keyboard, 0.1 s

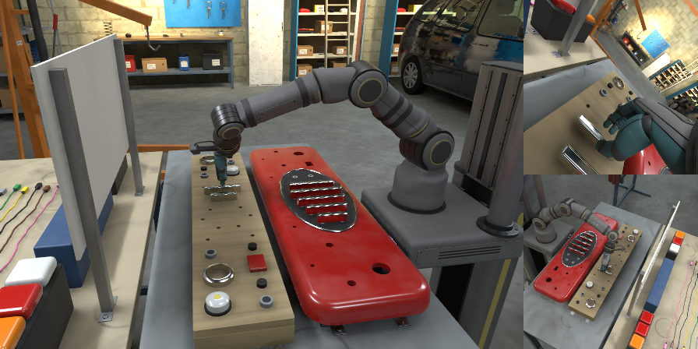R -106 427 928, 0 100 0, -17 0 99, 21, tips 12 23 104, 18 56 106, 3 56 106. Base. Camera 1374, 0 41 91, 100 0 0

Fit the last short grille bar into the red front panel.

> f7 w1 x1
